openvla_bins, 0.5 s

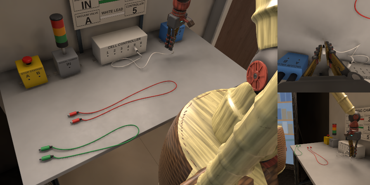R 170 -254 1132, -10 66 74, -70 48 -53, 13. Base. Camera 729, 7 -68 -73

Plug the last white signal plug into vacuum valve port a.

178 94 178 126 158 160 0 128 128 128
